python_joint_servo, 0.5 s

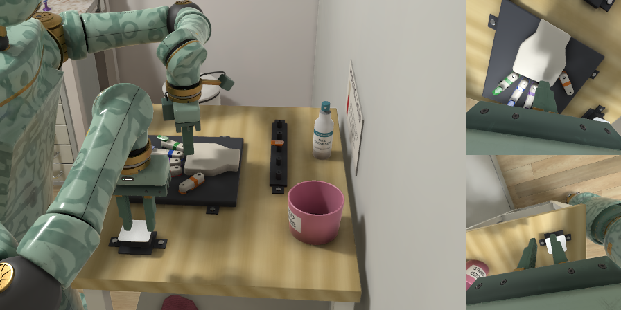R joints 105 51 -66 131 -129 136 121, 424 -198 102, 1 1 -100, -100 0 -1, 27. L joints 108 26 -79 114 137 -124 -36, 465 71 68, 0 0 -100, 22 -98 0, 0. Torso joints 149. Base. Camera 638 -901 725, -7 82 -57, 100 7 -2
right.servo_j([1.825, 0.885, -1.157, 2.286, -2.257, 2.365, 2.109])
right.gripper.move(0.027)
left.servo_j([1.884, 0.454, -1.382, 1.991, 2.393, -2.169, -0.625])
left.gripper.move(0.000)
torso.move(0.149)
base.move(0.000, 0.000, 0.000)

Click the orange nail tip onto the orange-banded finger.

right.servo_j([1.827, 0.885, -1.156, 2.286, -2.255, 2.366, 2.109])
left.servo_j([1.795, 0.450, -1.251, 1.540, 2.316, -2.332, -1.140])
left.gripper.move(0.023)
torso.move(0.148)
